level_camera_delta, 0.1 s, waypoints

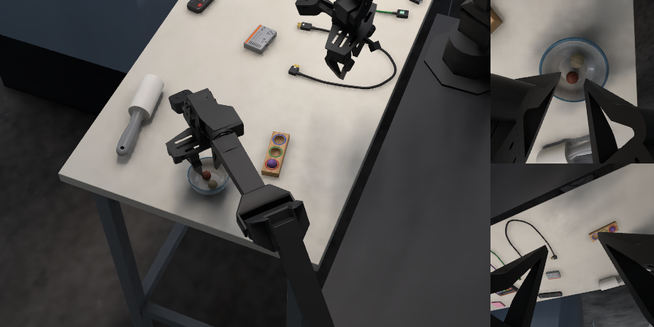R 166 1169 1124, -3 100 4, -48 1 -88, 66. L -119 1361 1019, 0 100 0, -87 0 -50, 31. Camera 1415, -2 80 60, 100 3 0

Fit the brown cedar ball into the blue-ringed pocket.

R500500500500500500500 L496500506501499500499
